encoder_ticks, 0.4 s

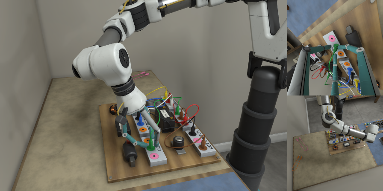R joints 73 29 -91 73 -85 88 -60, 479 -65 45, -35 8 -93, 20 -97 -16, 29, tips 0 -22 199, 15 9 199, -19 11 200. Torso joints 465. Base. Camera 785 384 474, -48 -76 -44, -85 53 0
2873,2375,1018,2880,1086,3051,1370,29,0,-22,199,15,9,199,-19,11,200,465,0,0,2048

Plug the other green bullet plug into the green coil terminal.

2873,2375,1017,2880,1086,3052,1370,21,0,-19,200,11,7,199,-15,9,200,465,0,0,2048
